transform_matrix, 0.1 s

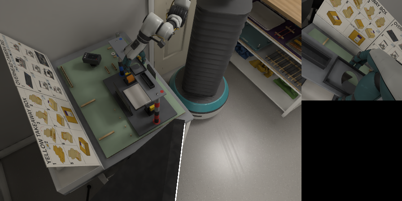R 622 -392 1102, 0 -1 -100, 71 -70 1, 71, tips 15 4 125, 24 89 126, 6 89 125, -10 43 55, -22 42 50. Base. Camera 1307 -155 1948, -51 -12 -85, -22 98 -1
matrix: 0.705 0.709 0.002 0.622 0.709 -0.705 -0.014 -0.392 -0.008 0.012 -1.000 1.102; gripper: 0.071; thumb: 0.015 0.004 0.125; index: 0.024 0.089 0.126; middle: 0.006 0.089 0.125; ring: -0.010 0.043 0.055; little: -0.022 0.042 0.050
base: 0.000 0.000 0.000

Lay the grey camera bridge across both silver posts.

matrix: 0.705 0.709 0.003 0.622 0.709 -0.705 -0.014 -0.392 -0.008 0.012 -1.000 1.097; gripper: 0.056; thumb: 0.016 0.026 0.124; index: 0.023 0.079 0.126; middle: 0.006 0.078 0.124; ring: -0.010 0.044 0.055; little: -0.022 0.042 0.051
